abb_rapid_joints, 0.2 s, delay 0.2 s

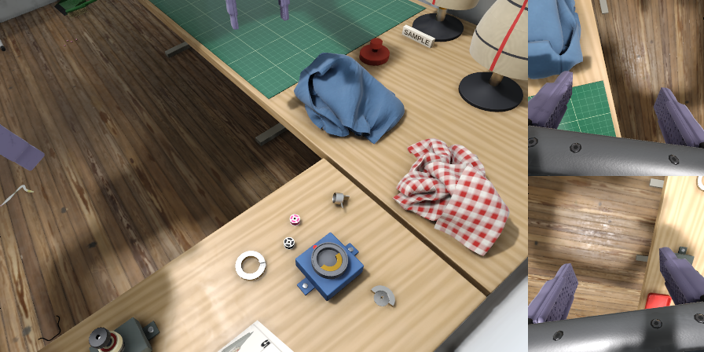R joints 80 13 -101 71 -63 2 -141, 535 -8 1074, -1 23 -97, 95 31 7, 94. L joints 15 67 -29 88 -62 -13 -112, 446 480 1024, 24 -15 -96, -37 -93 5, 94. Torso joints 656. Base. Camera 1034 104 1408, -53 29 -79, 59 80 -10
T_ROB_R: MoveAbsJ [79.7,12.8,-100.9,70.9,-63.3,2.3,-140.7], vmax, fine, tool0;
T_ROB_R: g_MoveTo 94.0;
T_ROB_L: MoveAbsJ [15.0,67.4,-28.6,87.9,-62.2,-13.1,-111.7], vmax, fine, tool0;
T_ROB_L: g_MoveTo 94.0;
Set_torso [655.8];
Set_base [0.0,0.0,0.0];

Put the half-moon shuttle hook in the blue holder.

T_ROB_R: MoveAbsJ [79.8,12.6,-100.9,70.5,-63.2,2.4,-140.8], vmax, fine, tool0;
T_ROB_L: MoveAbsJ [15.3,67.3,-28.6,87.6,-62.3,-13.1,-111.9], vmax, fine, tool0;
Set_base [2.7,7.3,-1.0];
